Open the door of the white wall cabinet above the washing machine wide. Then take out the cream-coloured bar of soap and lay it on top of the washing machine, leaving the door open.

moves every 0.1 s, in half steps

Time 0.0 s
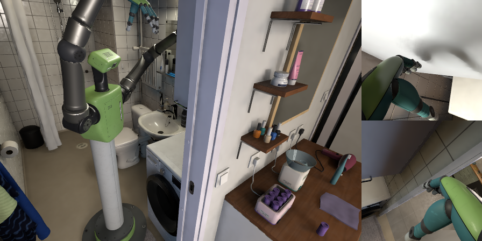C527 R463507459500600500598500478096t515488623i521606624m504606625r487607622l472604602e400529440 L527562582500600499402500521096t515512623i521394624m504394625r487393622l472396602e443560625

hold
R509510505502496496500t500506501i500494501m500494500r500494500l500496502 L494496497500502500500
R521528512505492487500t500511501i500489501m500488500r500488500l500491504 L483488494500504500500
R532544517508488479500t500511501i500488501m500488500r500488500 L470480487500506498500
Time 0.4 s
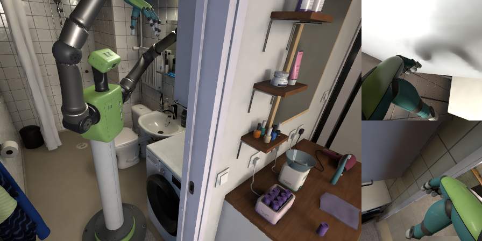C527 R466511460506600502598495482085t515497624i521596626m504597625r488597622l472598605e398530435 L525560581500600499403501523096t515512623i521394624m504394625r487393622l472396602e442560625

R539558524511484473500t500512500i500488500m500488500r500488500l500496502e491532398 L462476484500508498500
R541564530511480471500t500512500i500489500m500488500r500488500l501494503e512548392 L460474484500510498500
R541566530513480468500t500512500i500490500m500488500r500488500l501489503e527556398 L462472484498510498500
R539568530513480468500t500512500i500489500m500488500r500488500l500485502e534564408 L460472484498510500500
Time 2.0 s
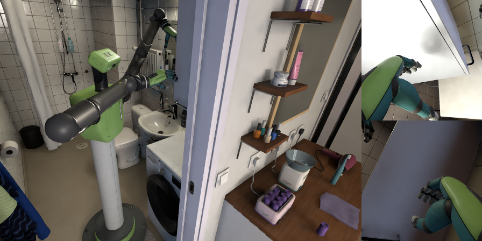C527 R492570487566553553554417516039t515520624i521574625m504574625r488575622l472577609e413579382 L490537566505600496413506549096t515512623i521394624m504394625r487393622l472396602e431553625

R507576527513480468500 L458474482500510500500
R505574528513480468500e553624492 L460474484498508500500
R501574528511480471500 L460474484498508498500
R499572528511482471500 L460474484500510498500
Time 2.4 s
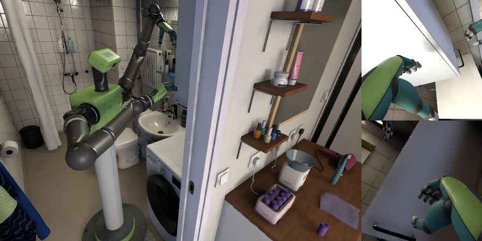C527 R492586494567533567531406516040t515519624i521574625m504574625r488575622l472577609e424605379 L481531563506600495416508554096t515512623i521394624m504394625r487393622l472396602e428551623

R505572530511484473500 L460474484500510498500
R517568528508488477500 L462474484500508498500
R532564533506492485500e527618543 L458472484498508500500
R540554532503496492500 L462474486498508500500
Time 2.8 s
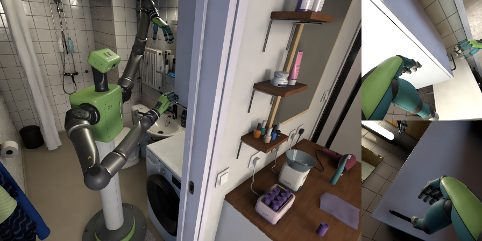C527 R497599501565520574517402512040t515519624i521574625m504574625r488575622l472577609e431635386 L472525559506600494420509560096t515512623i521394624m504394625r487393622l472396602e426548621

R539542528 L470480487500508498500
R530528519 L479486492
R515512508 L490494497500502500500
hold
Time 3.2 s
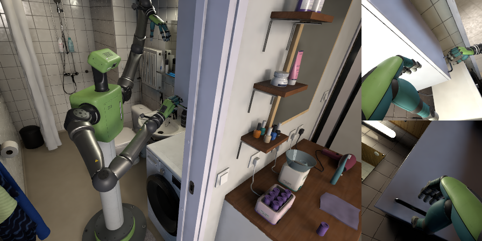C527 R502604505565520574515402513040t515519624i521574625m504574625r488575622l472577609e434643392 L468523558507600494422509562096t515512623i521394624m504394625r487393622l472396602e424546619

hold
R505502506t500502500i500498500m500498500r500497500l500497500
R511504513t500505500i500496500m500496500r500495500l500495500
R514504517m500496500r500495500l500495500
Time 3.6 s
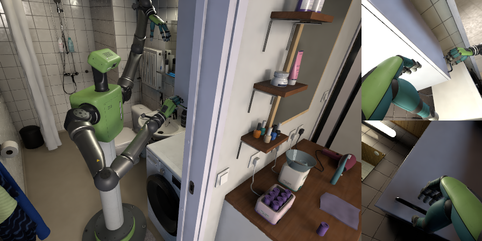C527 R503605506565520574516402513034t515522624i521571625m504571625r488571622l472573609e435644393 L469523558507600494422509562096t515512623i521394624m504394625r487393622l472396602e424546619

R514504517i500496500m500496500r500495500l500495500
R511504513t500503500i500496500m500496500r500495500l500495500
R507502509i500496500m500496500r500495500l500495500
R505502506t500503500i500496500m500496500r500495500l500495500
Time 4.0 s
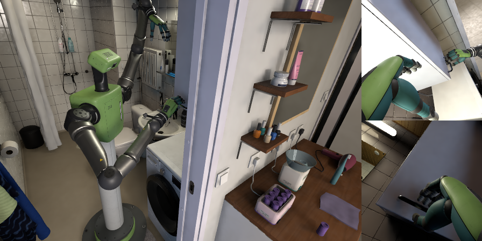C527 R505605509565520574515402513026t515526624i521567625m504566625r488565622l472567609e438645396 L469523558507600494422509562096t515512623i521394624m504394625r487393622l472396602e424546619

Rt500503500i500496500m500496500r500495500l500495500
R502500502t500503500i500496500m500496500r500495500l500495500
Rt500503500i500496500m500496500r500494500l500495500
Rt500503500i500496500m500496500r500494500l500495500
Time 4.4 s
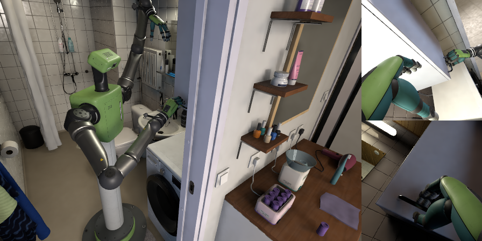C527 R506605509565520574516402513018t515529624i521562625m504562625r488559622l472561609e439645397 L469523558507600494422509562096t515512623i521394624m504394625r487393622l472396602e424546619

R498500498500498500500t500504500i500496500m500496500r500494500l500495500
R489500487500494502500t500504500i500496500m500496500r500494500l501495500
R479500474496492502500t500504500i500496500m500496500l501495500
R465500454494488503500t500504500i500496500m500496500r500499499l501500500
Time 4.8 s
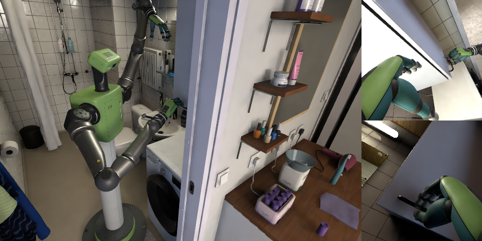C527 R503605507562521576516402514009t515533624i521558625m504557625r487555623l472556609e436645394 L469523558507600494422509562096t515512623i521394624m504394625r487393622l472396602e424546619

R455500437492482503500t500504500i500501500m500501500l500501500
R451502421490480503500t500504500i500501499m500501499
R452500413490480501500t500505499i500495499m500497499l500499500
R456500406492482499500t501515494i499489497m500494498r501496498e416552483
